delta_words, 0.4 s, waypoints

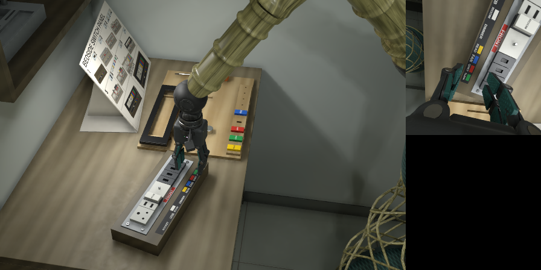R -32 995 1031, -1 100 -1, -95 -1 30, 53. Base. Camera 1868, 0 65 76, 100 0 0

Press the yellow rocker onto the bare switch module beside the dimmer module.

R right 105 down 1 away 108 ccw 6 B500500500
